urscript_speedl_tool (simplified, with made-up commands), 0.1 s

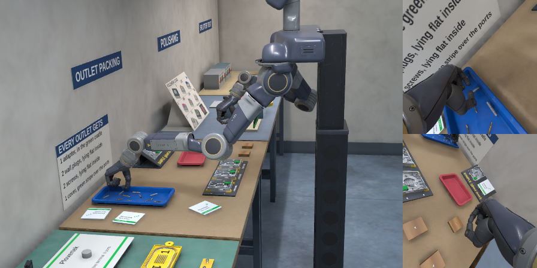R 88 630 2309, 0 100 0, -95 0 -31, 0, tips 17 39 106, 19 51 107, 6 43 69, -10 41 61, -21 40 55. L -347 736 1807, 0 100 0, 90 0 -43, 5, tips 18 -32 106, 18 -62 108, 7 -43 74, -10 -40 66, -21 -39 59. Base. Camera 756, -1 28 96, 100 4 0

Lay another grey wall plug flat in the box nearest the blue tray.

right: speedl(in_tool([0.000, 0.000, 0.000, 0.00, 0.00, 0.00]), a=5)
right: rq_move(255)
right: set_thumb([0.000, 0.000, 0.000])
right: set_index([0.000, 0.000, 0.000])
right: set_middle([0.000, 0.000, 0.000])
right: set_ring([0.000, 0.000, 0.000])
right: set_little([0.000, 0.000, 0.000])
left: speedl(in_tool([-0.004, 0.001, 0.053, 0.00, 0.00, 0.00]), a=5)
left: rq_move(241)
left: set_thumb([0.000, 0.000, 0.000])
left: set_index([0.000, 0.000, 0.000])
left: set_middle([0.000, 0.000, 0.000])
left: set_ring([0.000, 0.000, 0.000])
left: set_little([0.000, 0.000, 0.000])
set_base([0.000, 0.000, 0.00])
